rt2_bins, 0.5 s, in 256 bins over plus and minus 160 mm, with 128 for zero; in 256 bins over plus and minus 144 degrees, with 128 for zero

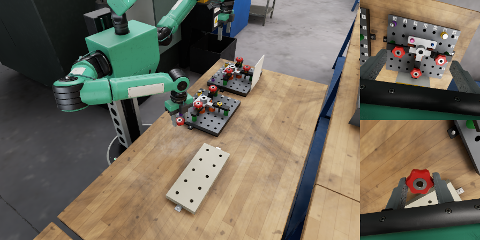R 562 -143 139, -1 -1 -100, 28 96 -1, 44. L 387 453 286, 0 0 -100, -18 98 0, 110. Base. Camera 1070 -684 824, -50 54 -67, 75 66 -4

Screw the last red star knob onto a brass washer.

0 140 225 128 128 128 152 176 128 128 128 128 128 128 0 128 128 128
